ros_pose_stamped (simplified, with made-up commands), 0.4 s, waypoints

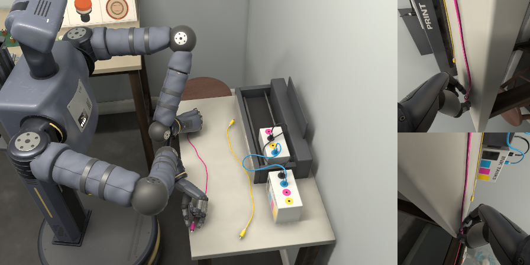R 475 -212 10, -3 -85 -53, 100 -3 0, 6, tips 15 33 125, 15 64 126, 6 43 74, -10 40 66, -21 39 60. L 420 223 11, -10 84 -53, -99 -12 0, 8, tips 15 -31 124, 15 -64 126, 6 -44 74, -10 -40 66, -21 -40 59. Base. Camera 595 -853 1190, -9 65 -76, 99 10 -3
right_pose: {position: {x: 0.4746, y: -0.2122, z: 0.0105}, orientation: {x: 0.629, y: 0.607, z: -0.348, w: 0.338}}
right_gripper: {position: 0.0061}
right_thumb: {thumb_x: 0.0148, thumb_y: 0.0326, thumb_z: 0.1249}
right_index: {index_x: 0.0152, index_y: 0.0643, index_z: 0.1258}
right_middle: {middle_x: 0.0062, middle_y: 0.0431, middle_z: 0.0737}
right_ring: {ring_x: -0.0097, ring_y: 0.0402, ring_z: 0.0661}
right_little: {little_x: -0.0214, little_y: 0.0395, little_z: 0.0596}
left_pose: {position: {x: 0.4204, y: 0.2234, z: 0.0105}, orientation: {x: -0.653, y: 0.581, z: 0.363, w: 0.322}}
left_gripper: {position: 0.0076}
left_thumb: {thumb_x: 0.0148, thumb_y: -0.0314, thumb_z: 0.1242}
left_index: {index_x: 0.0152, index_y: -0.0642, index_z: 0.1257}
left_middle: {middle_x: 0.0064, middle_y: -0.0439, middle_z: 0.0739}
left_ring: {ring_x: -0.0099, ring_y: -0.0401, ring_z: 0.0662}
left_little: {little_x: -0.0210, little_y: -0.0395, little_z: 0.0594}
base: {forward: 0.0000, left: 0.0000, turn_left: 0.000}

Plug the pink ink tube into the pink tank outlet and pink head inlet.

right_pose: {position: {x: 0.4745, y: -0.2124, z: 0.0094}, orientation: {x: 0.629, y: 0.608, z: -0.348, w: 0.337}}
right_gripper: {position: 0.0005}
right_thumb: {thumb_x: 0.0147, thumb_y: 0.0396, thumb_z: 0.1240}
right_index: {index_x: 0.0161, index_y: 0.0534, index_z: 0.1255}
right_middle: {middle_x: 0.0061, middle_y: 0.0432, middle_z: 0.0739}
right_ring: {ring_x: -0.0098, ring_y: 0.0405, ring_z: 0.0656}
right_little: {little_x: -0.0216, little_y: 0.0393, little_z: 0.0590}
left_pose: {position: {x: 0.4195, y: 0.2233, z: 0.0094}, orientation: {x: -0.653, y: 0.581, z: 0.364, w: 0.321}}
left_gripper: {position: 0.0003}
left_thumb: {thumb_x: 0.0147, thumb_y: -0.0375, thumb_z: 0.1242}
left_index: {index_x: 0.0161, index_y: -0.0543, index_z: 0.1252}
left_middle: {middle_x: 0.0063, middle_y: -0.0440, middle_z: 0.0740}
left_ring: {ring_x: -0.0099, ring_y: -0.0400, ring_z: 0.0665}
left_little: {little_x: -0.0207, little_y: -0.0395, little_z: 0.0596}
